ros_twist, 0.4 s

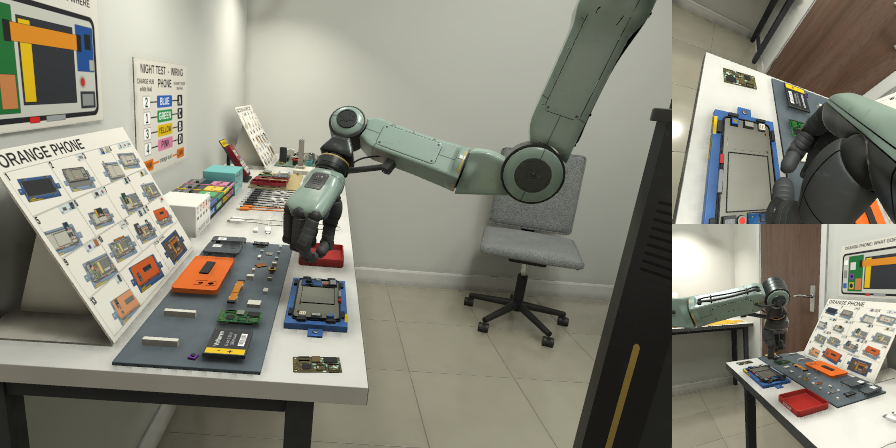R 324 372 76, 0 0 -100, -50 87 0, 0, tips 23 43 129, 24 71 131, 8 52 89, -13 48 79. Base. Camera -387 771 376, 82 -50 -27, -50 -86 8

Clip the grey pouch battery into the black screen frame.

twist: {linear: {x: 0.000, y: 0.000, z: 0.000}, angular: {x: 0.00, y: 0.00, z: 0.00}}
gripper: {position: 0.074}
thumb: {thumb_x: -0.003, thumb_y: -0.126, thumb_z: 0.045}
index: {index_x: -0.011, index_y: 0.119, index_z: 0.039}
middle: {middle_x: 0.000, middle_y: 0.000, middle_z: 0.000}
ring: {ring_x: 0.000, ring_y: 0.000, ring_z: 0.000}
cmd_vel: {linear: {x: 0.000, y: 0.000}, angular: {z: 0.000}}
